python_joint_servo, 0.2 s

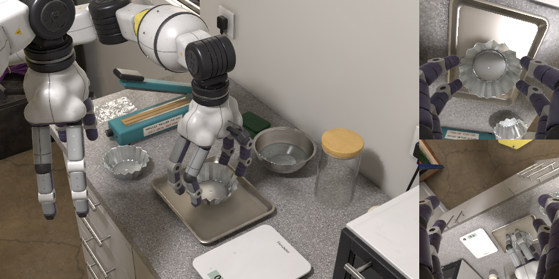R joints 129 16 -101 79 126 -98 -51, 665 -71 271, 0 0 -100, -38 92 0, 202, tips 29 -117 235, 29 116 235, -29 116 235, -29 -116 235. L joints 103 19 -90 61 -82 100 -76, 870 200 71, 0 0 -100, -47 -88 0, 125, tips 29 77 234, 29 -74 235, -29 -75 234, -29 76 234. Torso joints 512. Camera 1192 -824 987, -24 76 -60, 95 30 -1
right.servo_j([2.244, 0.286, -1.766, 1.380, 2.197, -1.702, -0.888])
right.gripper.move(0.202)
right.move_thumb(0.029, -0.117, 0.235)
right.move_index(0.029, 0.116, 0.235)
right.move_middle(-0.029, 0.116, 0.235)
right.move_ring(-0.029, -0.116, 0.235)
left.servo_j([1.790, 0.329, -1.563, 1.058, -1.430, 1.739, -1.318])
left.gripper.move(0.125)
left.move_thumb(0.029, 0.077, 0.234)
left.move_index(0.029, -0.074, 0.235)
left.move_middle(-0.029, -0.075, 0.234)
left.move_ring(-0.029, 0.076, 0.234)
torso.move(0.512)

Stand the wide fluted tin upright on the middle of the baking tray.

left.servo_j([1.776, 0.336, -1.565, 1.072, -1.435, 1.725, -1.312])
left.gripper.move(0.111)
left.move_thumb(0.029, 0.073, 0.234)
left.move_index(0.029, -0.068, 0.234)
left.move_middle(-0.029, -0.067, 0.234)
left.move_ring(-0.029, 0.067, 0.234)
